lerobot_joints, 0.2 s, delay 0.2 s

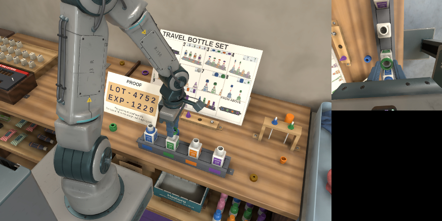R joints -12 16 -33 139 18 29 52, 367 -104 122, 0 0 -100, -100 -2 0, 33. Torso joints 526. Base. Camera -251 -364 832, 66 31 -68, 42 -91 0
{"j1.pos": -11.5, "j2.pos": 16.0, "j3.pos": -33.1, "j4.pos": 138.6, "j5.pos": 17.8, "j6.pos": 28.9, "j7.pos": 52.5, "grip.pos": 30, "t1.pos": 526.3, "forward.pos": 0.0, "left.pos": 0.0, "turn_left.pos": 0.0}

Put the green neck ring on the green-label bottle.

{"j1.pos": -11.0, "j2.pos": 16.6, "j3.pos": -32.6, "j4.pos": 138.6, "j5.pos": 18.6, "j6.pos": 28.4, "j7.pos": 51.8, "grip.pos": 24, "t1.pos": 526.3, "forward.pos": 0.0, "left.pos": 0.0, "turn_left.pos": 0.0}
